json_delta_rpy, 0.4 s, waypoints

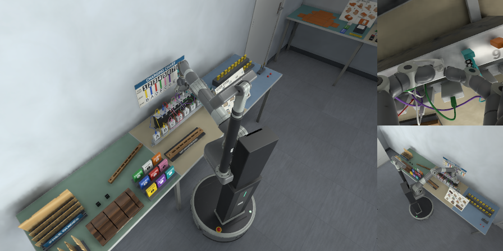R 808 0 160, 5 0 -100, -6 -100 -1, 13, tips 0 -19 157, 30 114 166, 0 17 159, -30 119 162. Base. Camera -527 623 1442, 58 -29 -76, -45 -89 0

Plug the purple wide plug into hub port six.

{"arm": {"position": {"x": 6.5, "y": -15.4, "z": 42.9}, "rotation": {"roll": -0.1, "pitch": -0.1, "yaw": 16.3}, "grip": 0.13, "thumb": {"thumb_x": 0.0, "thumb_y": -2.8, "thumb_z": 1.1}, "index": {"index_x": 0.0, "index_y": 5.3, "index_z": -4.6}, "middle": {"middle_x": 0.0, "middle_y": 2.7, "middle_z": 0.6}, "ring": {"ring_x": 0.0, "ring_y": 6.5, "ring_z": -5.8}}}
